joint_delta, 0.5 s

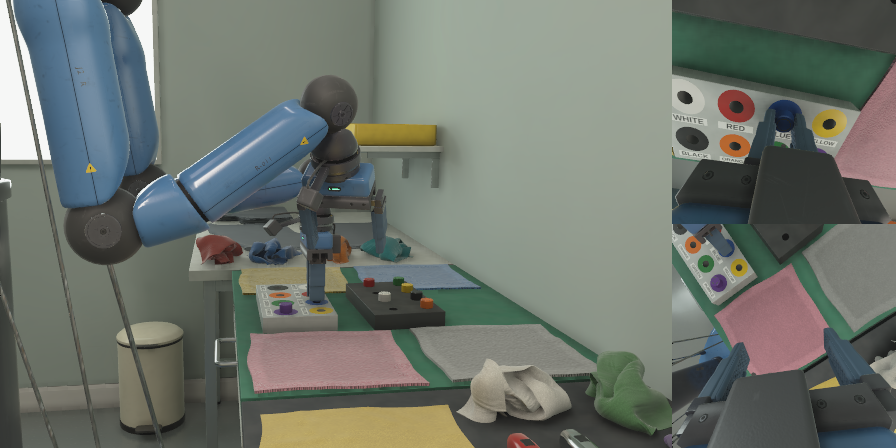R joints -4 0 125 26 -109 -49, 444 -99 1004, 20 42 -88, 90 -43 0, 94. L joints -5 1 99 0 -101 5, 443 185 850, 0 0 -100, 1 -100 0, 23. Torso joints 748. Base. Camera 246 -1070 1181, 18 97 -15, 98 -18 1

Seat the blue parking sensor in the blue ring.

R500502497500500500500 L501502484500515499477 B500500500
